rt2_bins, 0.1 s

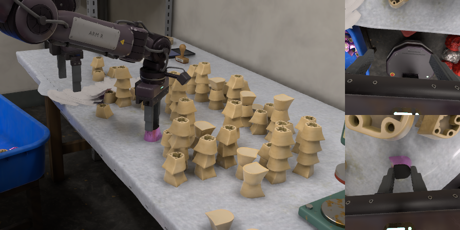R 587 -52 45, 0 0 -100, -78 -62 0, 31. L 424 125 134, 0 0 -100, 0 -100 0, 110. Camera 81 -965 527, 48 78 -40, 86 -51 4

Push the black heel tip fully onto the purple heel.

0 128 128 128 128 128 128 255 128 128 128 128 128 128 0
